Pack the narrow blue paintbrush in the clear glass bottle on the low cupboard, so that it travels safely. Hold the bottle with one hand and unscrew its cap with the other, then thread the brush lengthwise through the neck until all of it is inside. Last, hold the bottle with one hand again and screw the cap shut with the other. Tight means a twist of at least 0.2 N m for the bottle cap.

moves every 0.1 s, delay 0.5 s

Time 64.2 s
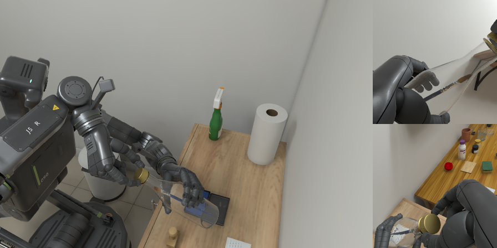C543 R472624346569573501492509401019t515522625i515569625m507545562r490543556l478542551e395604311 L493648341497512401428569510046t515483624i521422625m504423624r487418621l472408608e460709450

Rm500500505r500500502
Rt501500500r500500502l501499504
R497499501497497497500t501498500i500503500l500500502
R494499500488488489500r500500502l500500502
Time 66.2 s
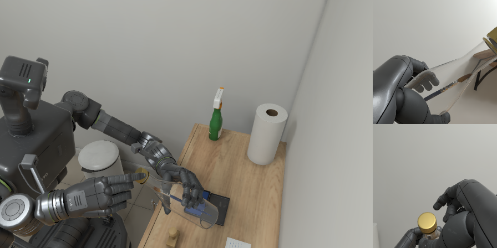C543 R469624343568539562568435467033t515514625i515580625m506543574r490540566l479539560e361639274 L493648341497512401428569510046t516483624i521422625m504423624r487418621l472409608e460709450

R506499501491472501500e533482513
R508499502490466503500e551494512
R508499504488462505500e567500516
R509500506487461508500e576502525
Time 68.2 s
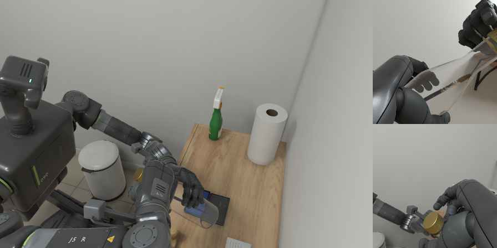C543 R473625345458568560543457579033t515514625i515580625m506543574r490540566l479539560e412624307 L493648341497512401428569510045t516483624i521422625m504423624r487418621l472409608e459709450

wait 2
Re502496506
Re502492509
Re502491511
Re503493511
Re503494511
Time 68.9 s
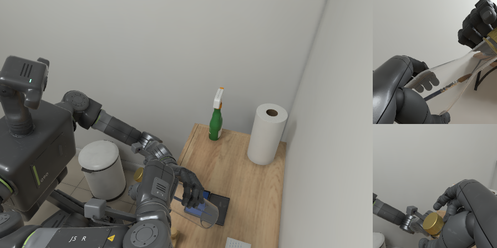C543 R473624345458568560543457579033t515514625i515580625m506543574r490540566l479539560e412624307 L493648341497512401428569510045t516483624i521422625m504423624r487418621l472409608e459709450

Re503493512 Lt501466491m500510497r500503500l501499500
hold
hold
Ll500501500
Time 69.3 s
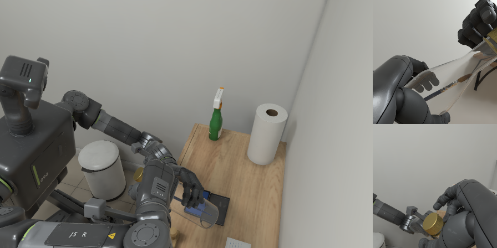C543 R473624345458568560543457579033t515514625i515580625m506543574r490540566l479539560e412621309 L493648341497512401428569510045t516483624i521422625m504423624r487418621l472409608e459709450

hold
Li500518497m501511496r500505499l499505502
hold
hold
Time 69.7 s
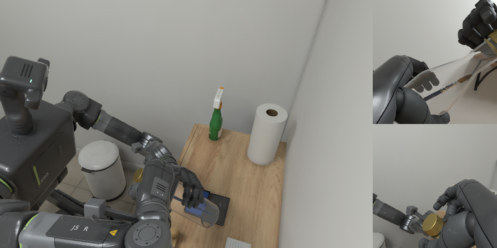C543 R473624345458568560543457579033t515514625i515580625m506543574r490540566l479539560e412618313 L493648341497511401428569510045t515483624i521422625m504423624r487418621l473408608e460709450

R497501503499500501500 Li500516498l501501500
R495503506498500501500t500502500i500498500
R494503507t500505500i500495500
R495502505i500495500
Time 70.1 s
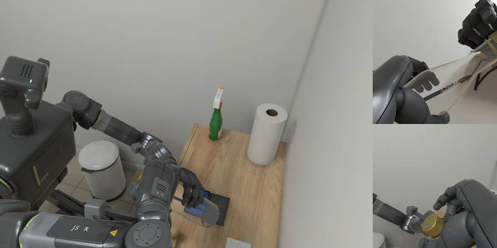C543 R473624345458568560543457579033t515514625i515580625m506543574r490540566l479539560e412618313 L493648341497512401428569510045t515483624i521423625m504423624r487419621l472410609e460709450

R497501503499501500500t500504500i500495500
R498502503t500504500i500495500e499503495
R497501503t500504500i500495500e499504494
R497501503t500504500i500494500e500505494
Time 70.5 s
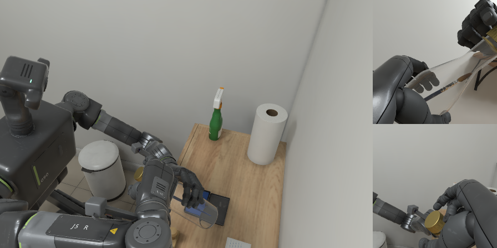C543 R472626347457568559544458580030t515516625i515578625m506543574r490540566l479539560e410616312 L493648341497512401428569510045t517483624i521423625m504423624r487420621l472410609e460709450

R497502503t500505500i500494500e501504496 Lt499466491r500504500l502500500
R497501504t500505500i500494500e500503496
R497502504t500505500i500494500e500504496
R497501503t500505500i500498500e500504496
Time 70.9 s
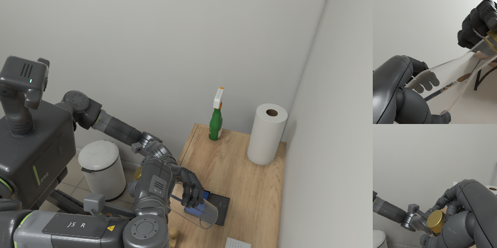C543 R472626347458569559545459580023t515520625i515573626m506543574r490540566l479539560e409616311 L493648341497511401428569510045t517483624i521423625m505423624r487420621l472410609e460709450

Rt500505500
Rt500505499
R498499502505505499500t500510497i501486496m500501500l500500499e492504486 L499497501t504466491i500514498l501501500
R498500502511511499500t502523491i504473490m500500498r500500497l500500497e479507471
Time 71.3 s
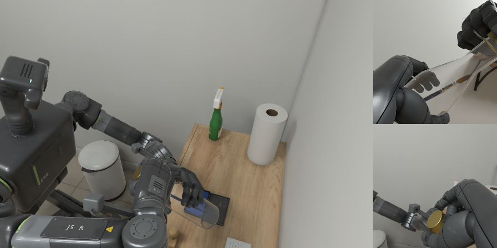C543 R471627348458569559545459580014t516526625i515567626m506543573r490540566l479539560e408617309 L493648341497511401429569510045t514483624i521424625m505423624r487419621l473409608e459709450

R497500500515516500500t504535484i507463482m501500497e471514459
R498500500516517500500t504535483m500500497r500500497l501500497e471521459
R498500500517517500500t503535483i506469484m500500497r500500497l501501498e472526461
R499500501517517499500m500500497l501501498
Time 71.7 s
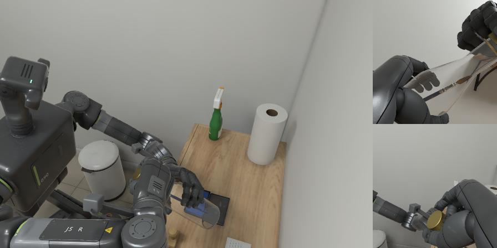C543 R471628348458569559545459579010t516530625i515566626m506543573r490540566l479539560e408617308 L493648341497511401429569510045t514483623i521424625m505423624r487419621l473408608e460709450

R499499501517518500500t503533484i506469484m500500497r500500497l500500498
R498498502517518500500
R498499501517518500500m500500498r500501497l500500498
R499499501516517499500
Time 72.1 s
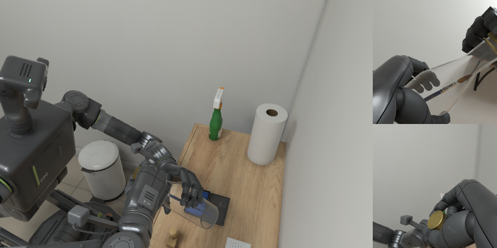C543 R471627349472556578558445560005t517532624i516560624m506544568r490540562l479539556e398621295 L493648341497511401429569510045t516483624i522424625m505423624r487419621l473409608e459709450

R500499501517517500500
R499499501517517500500i505472486r499501498l500501498
R499499501517517500500
R498499501517518499500e489537487
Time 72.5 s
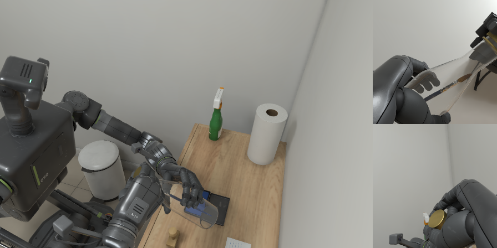C543 R472626350492537593568434532004t517534623i516559624m506546564r491540559l479540554e387629284 L493648341497512401428569510045t516483624i522424625m505423624r487420621l473409609e460709450

R499499501516517499500
R499499501515515500500
R499499501514514500500e501532496
R498499501514513500500
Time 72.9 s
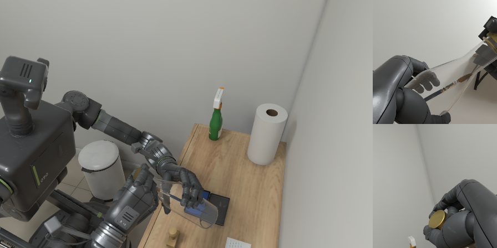C543 R473626350513516598572430502004t516533623i517557623m506547563r490542556l479541552e379639277 L493648341497512401428569511045t516483624i522424625m505423624r487420621l473409609e460709450

R499498501514514499500
R499498501516515499500
R500499501517517499500
R500499500514514500500i504477487r500501500l500501500
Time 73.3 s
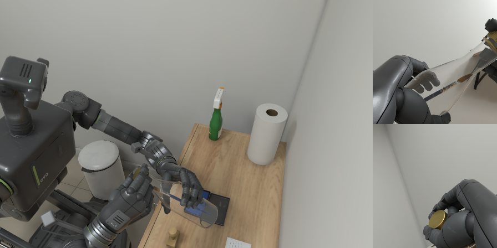C543 R474625350533497594569432474004t516533623i517556623m506547563r490542556l478541551e376653273 L493648341497513401429569511045t516483624i522424625m505423624r487420621l473409609e460708450

R500499500508509500500
R500498500
Ri504479489r500501500
hold
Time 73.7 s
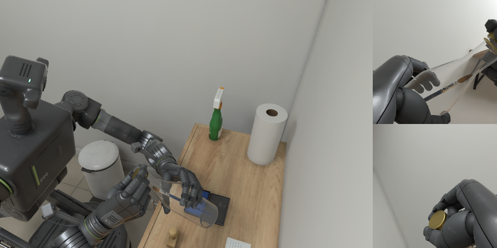C543 R474625350548481586562438451004t516532623i517554623m506548563r490542556l478541551e377658273 L493648341497513401429569511045t516483624i522424625m505424624r487420621l473409608e460708451

Rt502524492i502486494m500499500
R498499500t501506499i501496499m500500501r500499500
R497500498t500499500i501500500
R496500497i500500499
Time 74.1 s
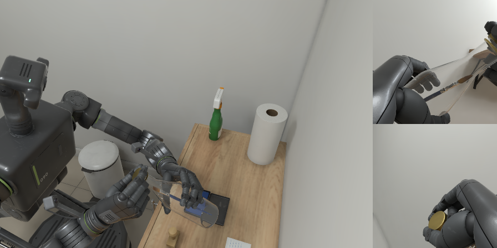C543 R474625349556475579557443441004t516531623i517553623m506548563r490543556l478542551e379657273 L493648341497513401429569512045t515484623i522424625m505424624r487420621l473409608e460708451

R496500497t500499500i500500499
R495500497t500498500i500500499
R495500496t500494500i500508500m500498503r500499502l500499501 Lt504465491i499513498m500509497
R496500496t500488500i499518501m500496505r500499506l501498505
R494500494t500485500i499525500m500498504r500499506l500499503
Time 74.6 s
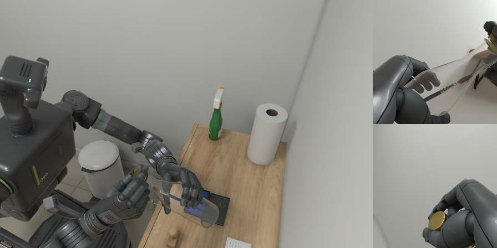C543 R474625349556474578557443441008t516529624i517556624m506548564r490542556l478542551e379657273 L493648341497513401429569511045t515484624i522424625m505424624r487420621l474409608e460708451

R487498490t499488501i499524500m500498506r500499503l501498503
R480496484i499508500r500500502l501498503
R475496481i500498501m500499504r500500502 Lt500466491i499515498r501504499l500499500
R475497481m500500502r500500502
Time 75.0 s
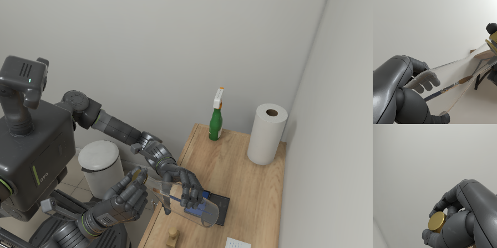C543 R473625347557473578556444440013t516526624i517562624m506547565r490542557l478542551e378658273 L493648341498512401429570510045t515484624i522424625m505424624r487420621l474408608e459709450

R475496482i500497500r500500502l500500501
R479496484r500500502l500500501 Li500515498l500499499
R486497491
Rl500501501 Li500516498m500511497r500505499l500504501
